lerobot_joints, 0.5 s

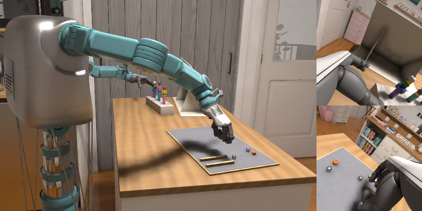R joints 78 74 -100 87 49 -79 134, 419 -606 57, 17 -5 -98, -26 -97 0, 13, tips 17 27 106, 17 67 108, 6 43 74. L joints 52 14 3 34 77 -68 -6, 635 193 95, -8 -92 -37, -99 4 12, 96, tips 15 12 123, 21 -106 124, 4 -106 125. Torso joints 382. Base. Camera -360 -1256 463, 57 77 -27, 81 -59 2
{"right_j1.pos": 78.5, "right_j2.pos": 74.4, "right_j3.pos": -100.2, "right_j4.pos": 87.1, "right_j5.pos": 49.4, "right_j6.pos": -79.3, "right_j7.pos": 134.1, "right_grip.pos": 13, "right_thumb_x.pos": 17.3, "right_thumb_y.pos": 27.3, "right_thumb_z.pos": 106.1, "right_index_x.pos": 17.2, "right_index_y.pos": 66.9, "right_index_z.pos": 107.8, "right_middle_x.pos": 6.1, "right_middle_y.pos": 43.2, "right_middle_z.pos": 73.9, "left_j1.pos": 51.8, "left_j2.pos": 14.3, "left_j3.pos": 2.8, "left_j4.pos": 34.5, "left_j5.pos": 76.8, "left_j6.pos": -67.7, "left_j7.pos": -6.3, "left_grip.pos": 100, "left_thumb_x.pos": 15.2, "left_thumb_y.pos": 12.0, "left_thumb_z.pos": 123.1, "left_index_x.pos": 21.2, "left_index_y.pos": -105.6, "left_index_z.pos": 124.2, "left_middle_x.pos": 4.1, "left_middle_y.pos": -106.2, "left_middle_z.pos": 125.3, "t1.pos": 382.4, "forward.pos": 0.0, "left.pos": 0.0, "turn_left.pos": 0.0}

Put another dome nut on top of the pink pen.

{"right_j1.pos": 75.2, "right_j2.pos": 71.1, "right_j3.pos": -99.2, "right_j4.pos": 74.7, "right_j5.pos": 53.8, "right_j6.pos": -78.2, "right_j7.pos": 136.8, "right_grip.pos": 14, "right_thumb_x.pos": 17.7, "right_thumb_y.pos": 26.8, "right_thumb_z.pos": 106.1, "right_index_x.pos": 17.1, "right_index_y.pos": 66.8, "right_index_z.pos": 107.7, "right_middle_x.pos": 5.9, "right_middle_y.pos": 43.4, "right_middle_z.pos": 74.0, "left_j1.pos": 51.8, "left_j2.pos": 14.3, "left_j3.pos": 2.8, "left_j4.pos": 34.7, "left_j5.pos": 76.8, "left_j6.pos": -67.8, "left_j7.pos": -6.2, "left_grip.pos": 100, "left_thumb_x.pos": 15.1, "left_thumb_y.pos": 11.9, "left_thumb_z.pos": 123.1, "left_index_x.pos": 21.2, "left_index_y.pos": -105.6, "left_index_z.pos": 124.3, "left_middle_x.pos": 4.1, "left_middle_y.pos": -106.1, "left_middle_z.pos": 125.3, "t1.pos": 382.4, "forward.pos": -0.3, "left.pos": -0.1, "turn_left.pos": 0.0}
